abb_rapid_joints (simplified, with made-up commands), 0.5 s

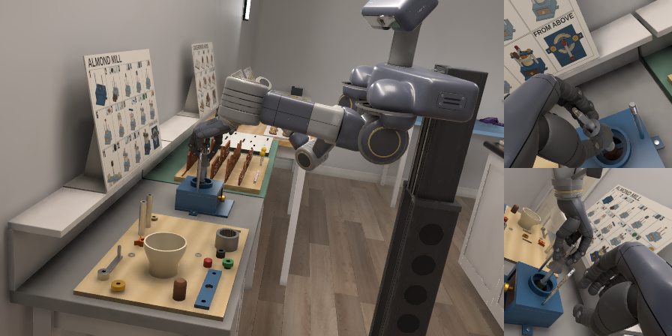R joints 58 48 -28 84 98 -102 -58, 471 -283 216, 22 48 -85, 31 79 53, 20, tips 15 30 124, 21 64 125, 4 64 125, -12 65 122, -28 67 109. L joints 2 97 -97 88 55 -74 103, 515 -116 166, 7 -24 -97, -99 -9 -5, 16, tips 15 -30 124, 23 -62 125, 7 -61 125, -10 -43 56, -22 -42 51. Torso joints 587. Base. Camera 272 1210 549, 7 -95 -29, -99 -11 13
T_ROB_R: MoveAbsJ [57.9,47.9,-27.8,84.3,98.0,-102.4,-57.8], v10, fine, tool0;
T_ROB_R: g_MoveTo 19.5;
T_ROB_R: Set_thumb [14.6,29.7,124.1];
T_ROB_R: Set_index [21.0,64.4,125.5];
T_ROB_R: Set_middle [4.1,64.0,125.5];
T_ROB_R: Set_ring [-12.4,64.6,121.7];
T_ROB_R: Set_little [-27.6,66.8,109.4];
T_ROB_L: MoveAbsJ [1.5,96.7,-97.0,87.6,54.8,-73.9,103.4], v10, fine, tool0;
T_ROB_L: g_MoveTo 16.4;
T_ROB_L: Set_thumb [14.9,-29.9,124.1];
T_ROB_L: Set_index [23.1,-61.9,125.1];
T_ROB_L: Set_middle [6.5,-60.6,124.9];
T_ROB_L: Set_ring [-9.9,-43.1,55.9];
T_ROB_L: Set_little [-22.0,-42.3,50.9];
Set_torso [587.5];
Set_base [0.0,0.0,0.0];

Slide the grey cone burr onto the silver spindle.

T_ROB_R: MoveAbsJ [58.0,47.9,-27.8,84.2,98.0,-102.4,-57.9], v10, fine, tool0;
T_ROB_R: g_MoveTo 19.7;
T_ROB_R: Set_thumb [14.7,29.4,124.2];
T_ROB_R: Set_index [21.0,64.4,124.7];
T_ROB_R: Set_middle [4.1,64.8,124.7];
T_ROB_R: Set_ring [-12.4,64.6,121.8];
T_ROB_R: Set_little [-27.6,67.4,109.2];
T_ROB_L: MoveAbsJ [10.5,94.0,-96.2,87.9,62.0,-53.6,73.5], v80, fine, tool0;
T_ROB_L: g_MoveTo 0.9;
T_ROB_L: Set_thumb [16.2,-40.0,121.7];
T_ROB_L: Set_index [21.8,-55.3,123.1];
T_ROB_L: Set_middle [6.5,-57.6,123.9];
T_ROB_L: Set_ring [-10.2,-42.6,55.7];
T_ROB_L: Set_little [-21.5,-41.9,51.2];
Set_base [0.1,0.0,0.0];
